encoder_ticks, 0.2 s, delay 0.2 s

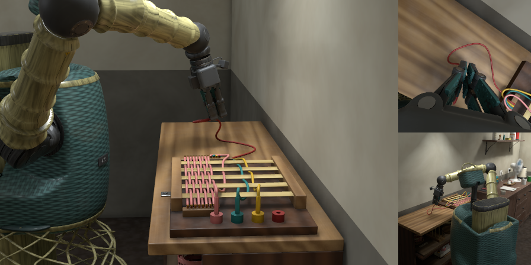R joints 140 29 71 121 -62 -64 50, 552 59 110, 25 17 -95, 56 -83 -1, 4. Torso joints 366. Base. Camera 925 -1334 432, -28 92 -26, 96 29 0
3641,2373,2852,3425,1343,1315,2617,4,366,0,0,2048

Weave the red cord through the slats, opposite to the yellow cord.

3527,2490,2919,3393,1372,1268,2135,0,365,0,0,2048
